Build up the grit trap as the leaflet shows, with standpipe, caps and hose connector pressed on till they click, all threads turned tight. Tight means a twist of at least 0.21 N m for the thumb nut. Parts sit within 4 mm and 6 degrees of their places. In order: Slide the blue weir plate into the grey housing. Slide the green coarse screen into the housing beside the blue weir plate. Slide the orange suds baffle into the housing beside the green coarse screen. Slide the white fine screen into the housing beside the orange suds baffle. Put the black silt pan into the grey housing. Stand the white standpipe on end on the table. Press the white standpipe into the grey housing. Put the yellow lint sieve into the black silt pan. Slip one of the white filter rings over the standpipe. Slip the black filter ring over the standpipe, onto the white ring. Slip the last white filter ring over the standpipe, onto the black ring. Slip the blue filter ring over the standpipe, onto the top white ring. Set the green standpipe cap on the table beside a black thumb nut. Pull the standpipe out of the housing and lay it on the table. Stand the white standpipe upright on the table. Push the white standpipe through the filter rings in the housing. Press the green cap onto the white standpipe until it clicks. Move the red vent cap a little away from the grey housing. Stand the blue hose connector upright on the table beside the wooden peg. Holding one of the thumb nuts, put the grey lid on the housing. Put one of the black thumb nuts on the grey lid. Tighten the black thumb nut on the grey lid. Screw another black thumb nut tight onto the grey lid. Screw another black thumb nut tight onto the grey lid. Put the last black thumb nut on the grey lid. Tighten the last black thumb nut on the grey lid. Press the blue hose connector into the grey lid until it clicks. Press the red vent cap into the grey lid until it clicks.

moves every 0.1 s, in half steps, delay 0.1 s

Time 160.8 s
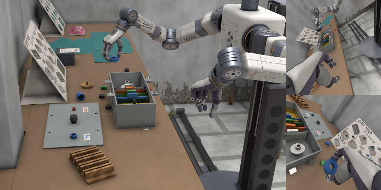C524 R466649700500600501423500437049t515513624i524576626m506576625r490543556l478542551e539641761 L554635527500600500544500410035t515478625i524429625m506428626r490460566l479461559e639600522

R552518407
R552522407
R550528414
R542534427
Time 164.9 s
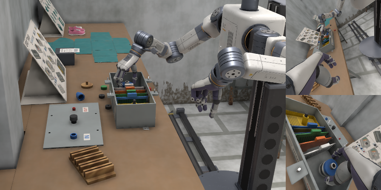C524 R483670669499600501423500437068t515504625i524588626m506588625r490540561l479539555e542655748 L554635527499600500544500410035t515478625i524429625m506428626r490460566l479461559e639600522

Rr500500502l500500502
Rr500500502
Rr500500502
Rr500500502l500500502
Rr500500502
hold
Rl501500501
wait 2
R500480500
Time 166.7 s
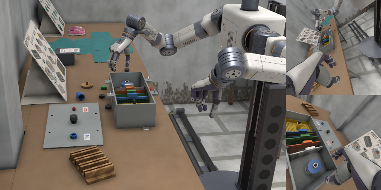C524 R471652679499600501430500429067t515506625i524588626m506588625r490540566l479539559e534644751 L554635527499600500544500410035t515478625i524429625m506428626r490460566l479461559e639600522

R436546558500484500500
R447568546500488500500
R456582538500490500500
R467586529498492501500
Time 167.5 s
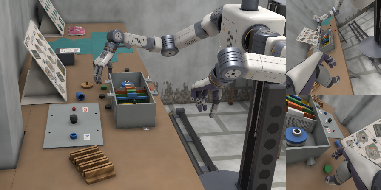C524 R454677694500600499441500419067t515506625i524588626m506588625r490540566l479539559e536647751 L554635527500600500544500410035t515478625i524429625m506428626r490460566l479461559e639600522

hold
R500500500
hold
hold
hold
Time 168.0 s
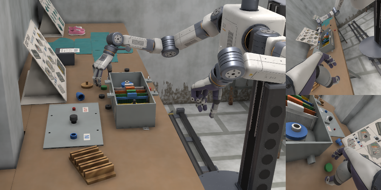C524 R453680695500600500441500419067t515506625i524588626m506588625r490540566l479539559e537648751 L554635527500600500544500410035t515478625i524429625m506428626r490460566l479461559e639600522

R500512500501498502500t500504500i500496500m500495500
R500524500
R501528502i500496500m500495500
R500524500t500503500i500496500m500495500
R500516500t500504500i500495500m500495500
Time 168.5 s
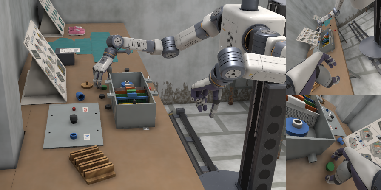C524 R454684695500600500442500418059t515509625i524584626m506583626r490540566l479539559e538649750 L554635527500600500544500410035t515478625i524429625m506428626r490460566l479461559e639600522

Ri500495500m500495500
Rt500504500i500495500m500495500
Rt500504500i500495500m500495500
Rt500504500i500494500m500495500
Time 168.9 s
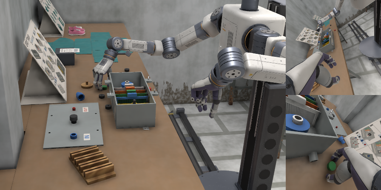C524 R454686695500600500442500418049t515513625i524578626m506577626r490540566l479539559e538650750 L554635527499600500544500410035t515478625i524429625m506428626r490460566l479461559e639600522

Rt500504500i500494500m500495500
Rt500504500i500494500m500495500
Rt500505500i500494500m500495500
Rt500505500i500494500m500494500
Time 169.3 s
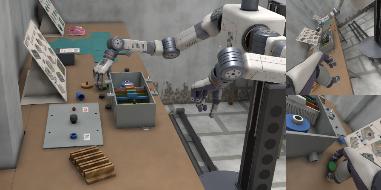C524 R454686695500600500442500418038t515518625i524571626m506571626r490540566l479539559e538650750 L554635527499600500544500410035t515478625i524429625m506428626r490460566l479461559e639600522

Rt500505500i500494500m500494500
Rt500506500i500494500m500494500
Rt500501500i500493500m500497500
Rt500512497i499494498m500495497r500500499l500500499
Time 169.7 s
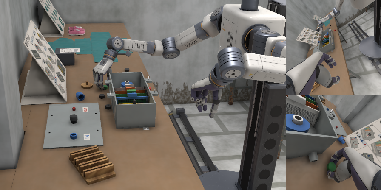C524 R454686695500600500442500418027t515522625i524564626m506565626r490540566l479539559e538650750 L554635527499600500544500410035t515478625i524429625m506428626r490460566l479461559e639600522

Rt502525493i498490496m500490495r500500497l500500498
Rt503535488i497487494m499486493l500500497
Rt504532489i497486495r500500497
Rt503532488i497484494m499485493r500500497l501501498
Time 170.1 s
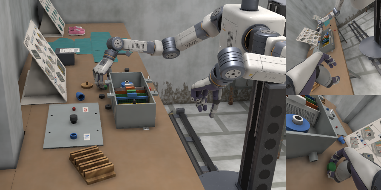C524 R453686695500600500442500418024t515525624i524563625m506564625r490540563l479539557e538650750 L554635527500600500544500410035t515478625i524429625m506428626r490460566l479461559e639600522

Rr500500497l501501498
Rt503531489i498483494r500500497l501501498
hold
Rr500501497l500500498
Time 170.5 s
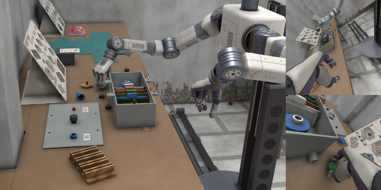C524 R454686695500600500442500418023t515525624i524563625m505563625r491540559l479540554e538650750 L554635527500600500544500410035t515478625i524429625m506428626r490460566l479461559e639600522

hold
R500496500
R500478500m500485494r499501499l500501498
R500456500
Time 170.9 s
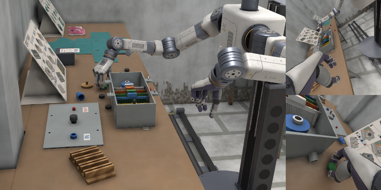C524 R454685695500600500442500418023t515525624i524563625m505563625r491541557l479540552e538650750 L554635527500600500544500410035t515478625i524429625m506428626r490460566l479461559e639600522

R500434500
R500420500r500501499
R502412499
R506410495
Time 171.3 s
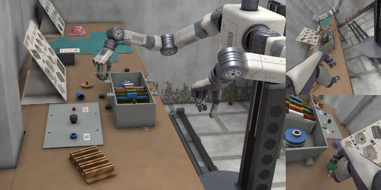C524 R454670695499600500442500418024t515525624i524563625m505563625r490542556l479541551e536646751 L554635527500600500544500410035t515478625i524429625m506428626r490460566l479461559e639600522

R523420480
R541434465
R561460448
R573486437
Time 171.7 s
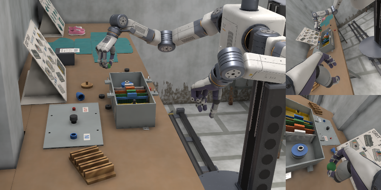C524 R460654689499600500442500418024t515525624i524563625m505564625r490542556l479541551e533641752 L554635527500600500544500410035t515478625i524429625m506428626r490460566l479461559e639600522

R579504432
R579510432
R574520436
R563526448
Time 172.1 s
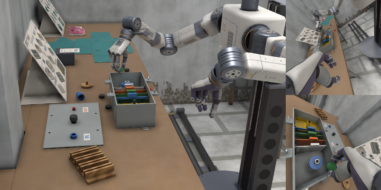C524 R479656673499600500442500418024t515525624i524563625m505564625r490542556l479541551e536647750 L554635527500600500544500410035t515478625i524429625m506428626r490460566l479461559e639600522

R539532469
R517532486
R505522496
hold
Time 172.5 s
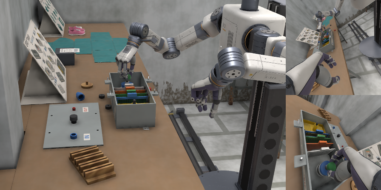C524 R484662669500600500442500418024t515525624i524563625m505564625r490542556l479541551e538651749 L554635527500600500544500410035t515478625i524429625m506428626r490460566l479461559e639600522

hold
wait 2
R497502500500500503500
R497506497497500505500
R499508496497500505500
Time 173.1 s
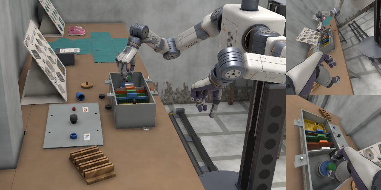C524 R484662669498600500442499418024t515525624i524563625m505564625r490542556l479541551e539652750 L554635527500600500544500410035t515478625i524429625m506428626r490460566l479461559e639600522

R500510497
R500510500
R500510500
R500510500
